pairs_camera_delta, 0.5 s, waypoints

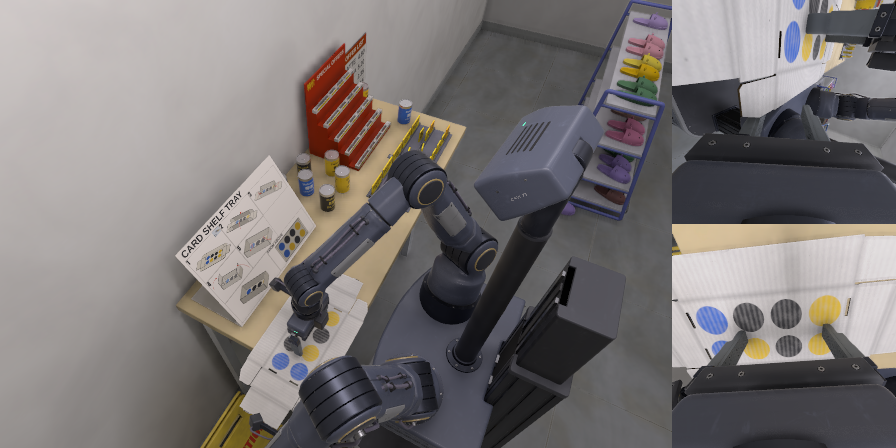R -61 263 1080, 2 61 79, 49 -69 53, 109. L -25 387 986, 43 -29 85, 23 -88 -42, 51. Base. Camera 1851, -2 -62 -79

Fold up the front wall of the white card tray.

R: position x=+1 y=+6 z=+9 rotation rx=+0.8 ry=+0.5 rz=-0.4 grip=+1 | L: position x=-17 y=-44 z=-31 rotation rx=-0.1 ry=-0.2 rz=+0.0 grip=-1 | base forward=+0 left=+0 turn_left=+0.0
